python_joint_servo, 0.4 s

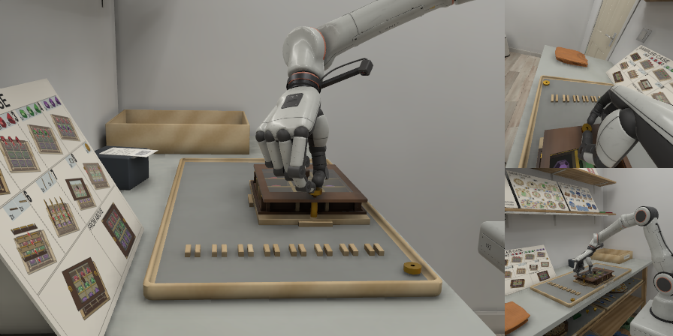R joints 11 17 100 22 78 -105, 588 58 72, -18 14 -97, 55 83 2, 7, tips 24 45 154, 26 83 156, 9 64 89, -14 61 80, -31 59 72. Torso joints 373. Base. Camera 765 954 332, -7 -97 -23, -100 7 2
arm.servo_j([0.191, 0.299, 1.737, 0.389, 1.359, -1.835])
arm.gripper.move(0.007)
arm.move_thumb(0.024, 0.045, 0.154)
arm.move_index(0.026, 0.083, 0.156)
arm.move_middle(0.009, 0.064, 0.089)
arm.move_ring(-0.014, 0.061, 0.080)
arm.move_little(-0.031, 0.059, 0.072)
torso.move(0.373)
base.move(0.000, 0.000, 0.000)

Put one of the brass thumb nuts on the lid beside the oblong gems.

arm.servo_j([0.192, 0.303, 1.737, 0.390, 1.357, -1.836])
arm.gripper.move(0.011)
arm.move_thumb(0.024, 0.042, 0.154)
arm.move_index(0.026, 0.086, 0.156)
arm.move_ring(-0.015, 0.061, 0.080)
arm.move_little(-0.030, 0.059, 0.073)
